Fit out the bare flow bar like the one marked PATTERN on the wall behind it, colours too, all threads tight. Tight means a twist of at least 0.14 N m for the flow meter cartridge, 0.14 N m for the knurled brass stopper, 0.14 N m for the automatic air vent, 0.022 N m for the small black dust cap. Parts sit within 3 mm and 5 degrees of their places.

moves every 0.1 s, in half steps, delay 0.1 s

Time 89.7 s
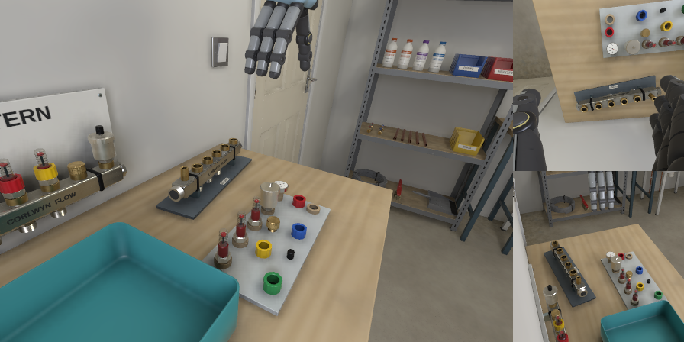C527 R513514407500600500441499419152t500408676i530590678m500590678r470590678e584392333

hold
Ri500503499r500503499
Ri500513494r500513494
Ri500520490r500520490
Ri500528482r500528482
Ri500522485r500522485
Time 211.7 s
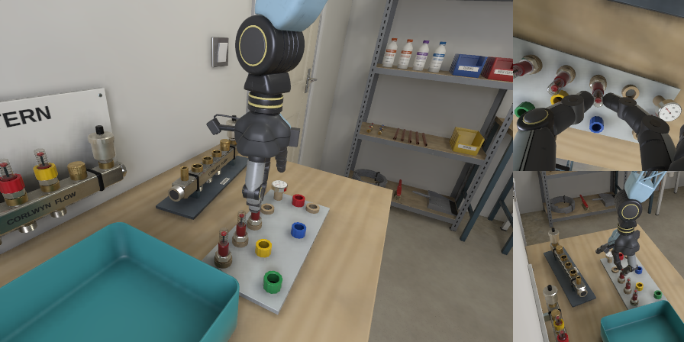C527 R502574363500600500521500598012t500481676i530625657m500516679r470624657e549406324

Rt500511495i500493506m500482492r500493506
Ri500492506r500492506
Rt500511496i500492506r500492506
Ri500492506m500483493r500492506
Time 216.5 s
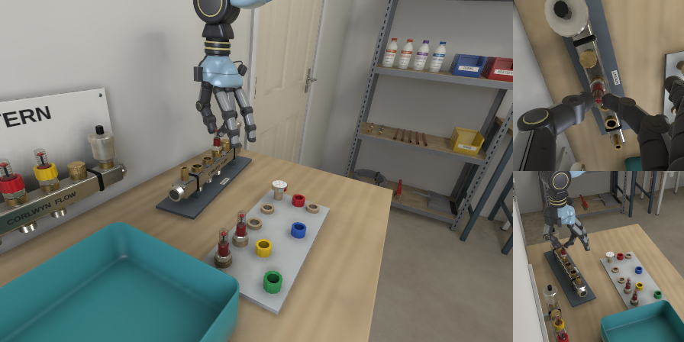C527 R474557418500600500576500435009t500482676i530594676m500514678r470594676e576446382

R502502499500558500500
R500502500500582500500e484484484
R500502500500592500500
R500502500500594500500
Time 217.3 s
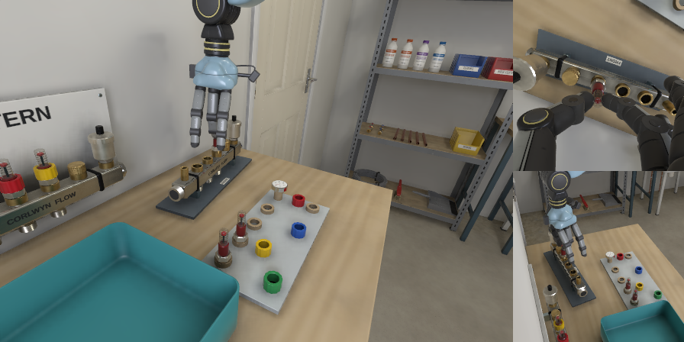C527 R474557418499600500484500401009t500482676i530594676m500514678r470594676e570439375

R502502499500594500500
R502502499500594500500
R502502499500594500500
R500502497500594500500
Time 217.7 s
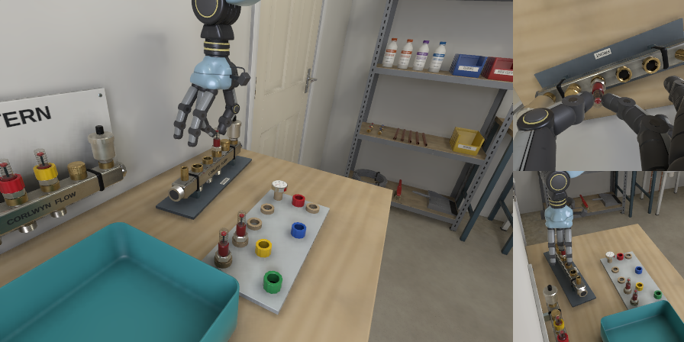C527 R474557418500600500426500433009t500482676i530594676m500514678r470594676e565435370

R500502497500596500500e477488478
R500502497500596500500
R500502497500596500500
R500500497500598500500
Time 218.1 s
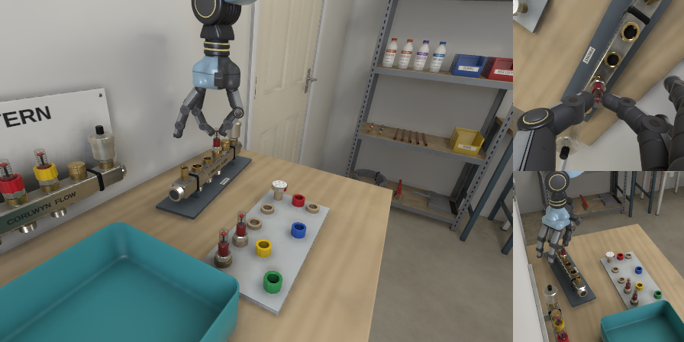C527 R474557419500600500400500496009t500482675i530594676m500514678r470594676e560432365

R500500497500598500500
R500500497500598500500
R500500497500596500500
R500500497500596500500
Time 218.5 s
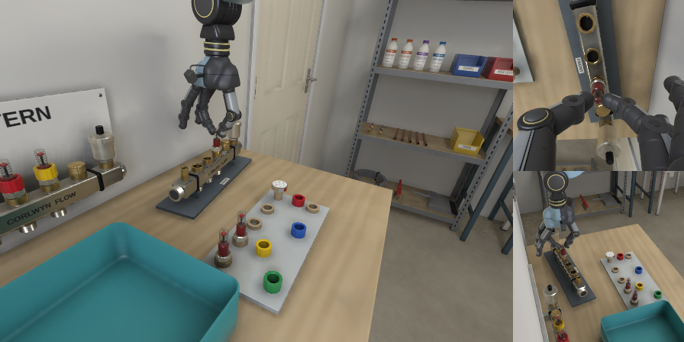C527 R474557419500600500422500562009t500482675i530594676m500514678r470594676e554430359

R500500497500582500500
R499500498500548500500
hold
hold
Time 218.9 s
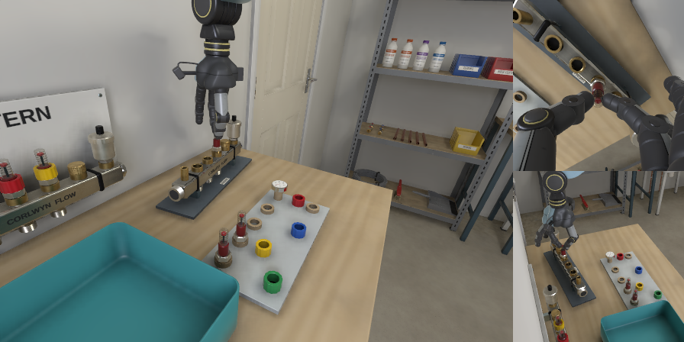C527 R474557419500600500466500594009t500482675i530594676m500514678r470594676e550429354

Rt500509496m500486494
Rt500504499m500494498
Rt500499500m500500501
Rm500501500
Rt500499500
Rt500499500m500500499
Rt500498499m500502499
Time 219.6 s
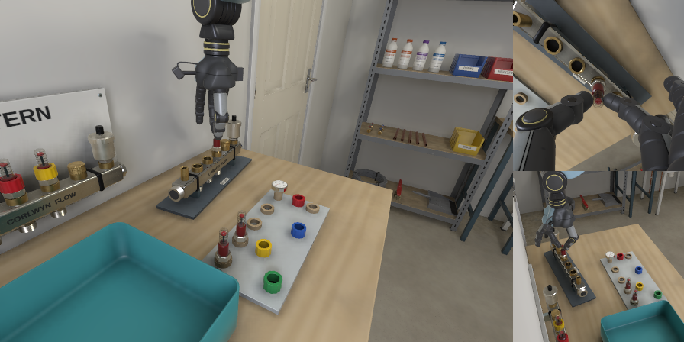C527 R474557418500600500467500594014t500480676i530594676m500517678r470594676e550429354

Rt500494500i500507497m500506500r500507497
Ri500516491m500507500r500516492
Rt500497500i500517491m500505500r500517491
R502500499500498500500t500499500i500516490m500502500r500516490
R502500499500468500500i500514491r500515489
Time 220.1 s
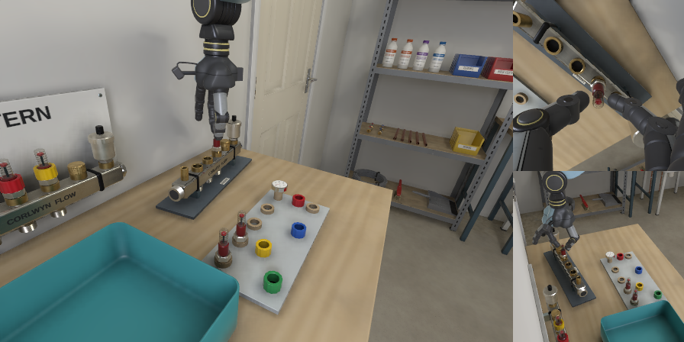C527 R474557418500600500466500594024t500475676i530609668m500523678r470610669e550429354

R500498500500430500500i500512491r500512490e526504525
R501496502500408500500i500509493r500509493
R501496502500404500500
R502496499500404500500
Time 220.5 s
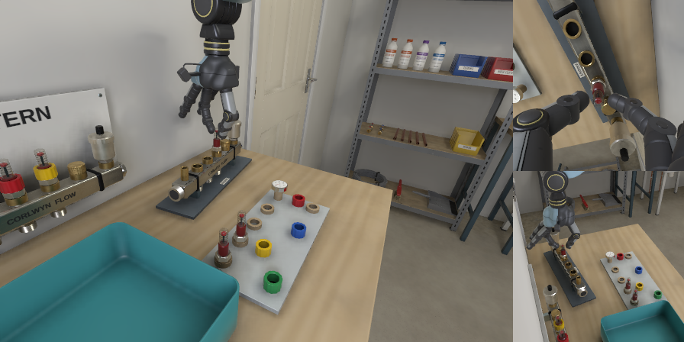C527 R474557418500600500425500567025t500475676i530623658m500523678r470624658e554429358

R499496498499404498500i500501499
R500496500499404498500
R500498500500404500500
R500498500500404500500
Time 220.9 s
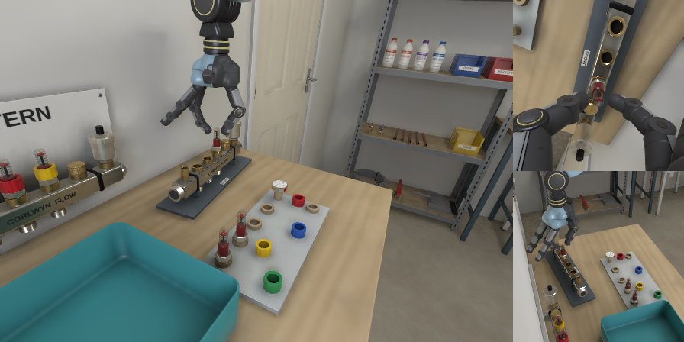C527 R474556418500600500400500503025t500475676i530624658m500523678r470625657e559431363

R500498500500404500500i500502498
R500498500499404498500e528520531
R500500500499404498500
R501500502500406500500
